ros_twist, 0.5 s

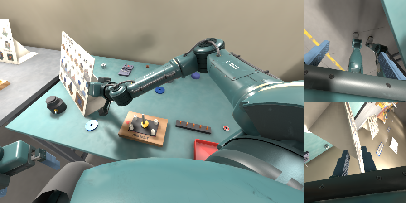R 586 -23 171, 88 36 -30, -17 84 52, 28. L 318 200 154, -1 0 -100, 0 -100 0, 110. Base. Head -30 48. Camera 98 -39 527, 58 -33 -74, -50 -87 0

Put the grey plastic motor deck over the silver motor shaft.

right_twist: {linear: {x: -0.033, y: -0.013, z: 0.010}, angular: {x: 0.00, y: 0.00, z: 0.00}}
right_gripper: {position: 0.028}
left_twist: {linear: {x: 0.000, y: 0.000, z: 0.000}, angular: {x: 0.00, y: 0.00, z: 0.00}}
left_gripper: {position: 0.110}
cmd_vel: {linear: {x: 0.000, y: 0.000}, angular: {z: 0.000}}
head: {pan: 0.00, tilt: 0.00}
